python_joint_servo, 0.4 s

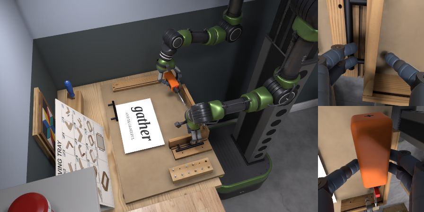R joints -13 -5 114 3 -81 -168, 427 -107 993, -24 13 -96, -97 -10 22, 35, tips 0 -23 142, 12 29 147, -12 29 147. L joints 2 -6 102 35 -95 91, 422 182 914, 0 9 -100, 0 -100 -9, 42, tips 0 30 145, 12 -29 147, -12 -29 146. Torso joints 784. Base. Camera 734 798 1951, -16 -62 -77, -96 28 -3
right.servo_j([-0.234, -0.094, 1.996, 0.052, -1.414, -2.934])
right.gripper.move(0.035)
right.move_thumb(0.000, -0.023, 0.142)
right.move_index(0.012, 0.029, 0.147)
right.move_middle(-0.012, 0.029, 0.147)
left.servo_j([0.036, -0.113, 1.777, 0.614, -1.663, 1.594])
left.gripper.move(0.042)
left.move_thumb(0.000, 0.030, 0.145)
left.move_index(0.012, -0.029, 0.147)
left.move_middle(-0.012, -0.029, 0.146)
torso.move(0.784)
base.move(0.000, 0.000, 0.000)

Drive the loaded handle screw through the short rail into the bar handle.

right.servo_j([-0.234, -0.094, 1.998, 0.052, -1.416, -2.934])
right.gripper.move(0.020)
right.move_thumb(0.000, 0.010, 0.125)
right.move_index(0.012, -0.004, 0.135)
right.move_middle(-0.012, -0.002, 0.136)
left.gripper.move(0.062)
left.move_thumb(0.000, 0.040, 0.145)
left.move_index(0.012, -0.039, 0.147)
left.move_middle(-0.012, -0.039, 0.146)
